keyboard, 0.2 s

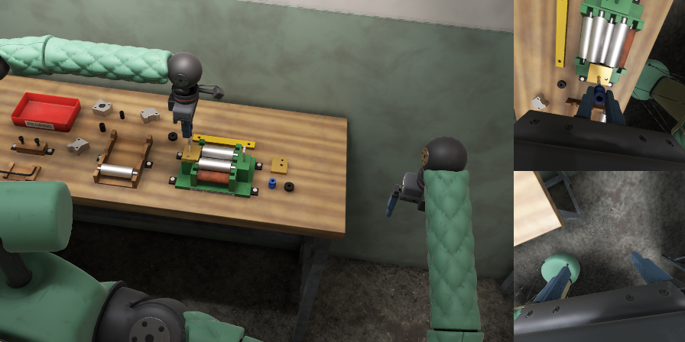R 429 993 731, 0 100 0, 97 0 -25, 110. L -129 1053 1045, 0 100 0, -12 0 -99, 21. Base. Camera 1228, 4 76 65, 100 -6 0

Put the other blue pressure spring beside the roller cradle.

R> s1 L> a22 f12 s11 x21
